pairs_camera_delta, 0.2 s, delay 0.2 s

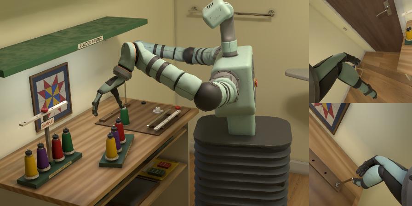R -167 -141 2620, 3 94 34, -91 -11 39, 15, tips 12 26 104, 18 53 105, 4 53 105. L -154 20 1567, 3 94 34, 84 -21 50, 81, tips 13 10 103, 18 -89 104, 3 -90 105. Base. Camera 948, -3 -94 -34

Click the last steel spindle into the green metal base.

R: position x=+0 y=+7 z=+5 rotation rx=+0.5 ry=+0.1 rz=+0.1 grip=+1 thumb thumb_x=+0 thumb_y=+0 thumb_z=+0 index index_x=+0 index_y=+0 index_z=+0 middle middle_x=+0 middle_y=+0 middle_z=+0 | L: position x=+0 y=+0 z=+0 rotation rx=+0.0 ry=+0.0 rz=+0.0 | base forward=+0 left=+0 turn_left=+0.0
